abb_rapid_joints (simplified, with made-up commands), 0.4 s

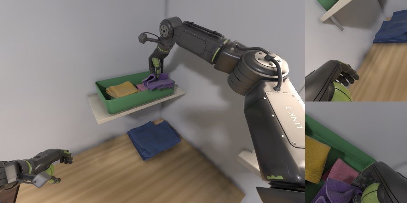R joints 119 28 -101 54 98 -75 20, 646 -214 1255, -6 -1 -100, 99 12 -6, 7, tips 6 38 123, 21 57 126, 4 61 127, -13 58 123, -27 53 109. L joints 109 69 -122 129 50 -45 58, 445 220 1000, 9 -4 -99, -93 35 -10, 50, tips 15 -14 125, 21 -80 126, 4 -79 125, -13 -80 122, -28 -82 109. Torso joints 471. Base. Head -18 32. Camera 109 -27 1462, 80 -26 -53, -31 -95 0
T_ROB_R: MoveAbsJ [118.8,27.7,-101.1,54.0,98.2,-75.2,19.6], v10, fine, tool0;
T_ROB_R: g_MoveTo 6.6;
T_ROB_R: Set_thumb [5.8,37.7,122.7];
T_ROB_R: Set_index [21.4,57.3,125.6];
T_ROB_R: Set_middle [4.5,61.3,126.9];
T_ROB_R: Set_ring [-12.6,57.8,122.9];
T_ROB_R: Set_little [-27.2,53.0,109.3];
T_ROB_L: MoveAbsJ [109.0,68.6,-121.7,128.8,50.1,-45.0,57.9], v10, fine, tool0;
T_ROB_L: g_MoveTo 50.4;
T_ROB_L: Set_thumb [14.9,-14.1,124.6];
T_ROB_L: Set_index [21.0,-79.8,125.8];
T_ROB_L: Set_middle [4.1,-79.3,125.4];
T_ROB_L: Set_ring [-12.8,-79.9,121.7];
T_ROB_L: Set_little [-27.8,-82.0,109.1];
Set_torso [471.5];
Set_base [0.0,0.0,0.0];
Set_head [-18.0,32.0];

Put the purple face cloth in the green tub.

T_ROB_R: MoveAbsJ [115.2,23.6,-99.8,45.5,96.7,-70.9,15.4], v100, fine, tool0;
T_ROB_R: g_MoveTo 0.0;
T_ROB_R: Set_thumb [18.3,65.2,111.6];
T_ROB_R: Set_index [19.9,42.0,119.4];
T_ROB_R: Set_middle [4.8,48.6,121.4];
T_ROB_R: Set_ring [-11.8,51.5,120.4];
T_ROB_L: MoveAbsJ [109.0,68.7,-121.7,128.9,50.0,-45.0,57.9], v10, fine, tool0;
T_ROB_L: g_MoveTo 50.5;
T_ROB_L: Set_thumb [14.7,-14.3,124.6];
T_ROB_L: Set_index [20.5,-80.3,125.0];
T_ROB_L: Set_middle [3.6,-79.4,125.4];
T_ROB_L: Set_ring [-12.3,-80.3,122.0];
T_ROB_L: Set_little [-27.8,-82.2,109.2];
Set_base [-0.2,0.1,0.0];
Set_head [-18.0,32.1];
